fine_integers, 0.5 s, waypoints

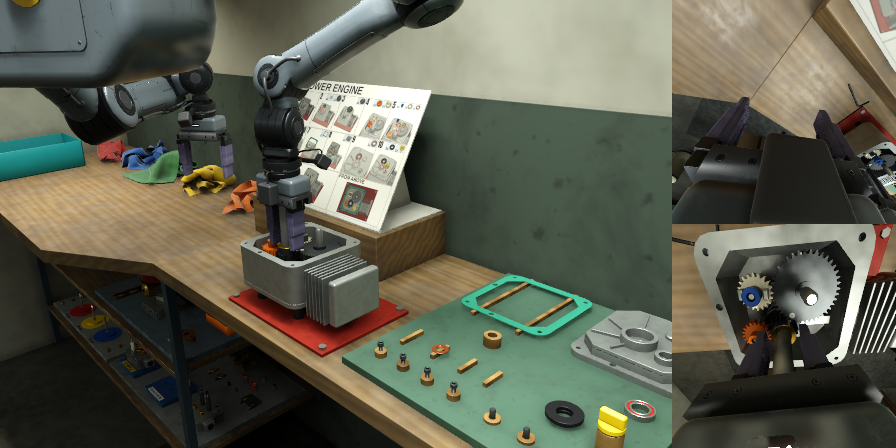R 386 -57 132, 0 1 -100, -38 -92 0, 42. L 590 229 193, 0 0 -100, 0 -100 0, 94. Base. Camera -512 -499 521, 88 34 -34, 34 -94 -4
38551,-5740,13191,-30768,6120,92,4216,59042,22933,19266,31414,-7,-3,9400,0,0,0

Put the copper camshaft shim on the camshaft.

38597,-5753,15286,-30761,6268,-32,3878,59015,22936,19253,31414,-10,-4,9400,-17,-10,-1
